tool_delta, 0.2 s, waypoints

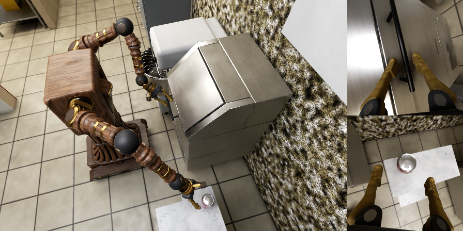R 77 1071 188, 53 84 -13, -24 0 -97, 100. L -85 1015 736, 72 60 -34, -68 72 -17, 34. Camera 1736, -4 85 53, 100 5 0

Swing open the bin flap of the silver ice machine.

R500500500 L500501500500501501467
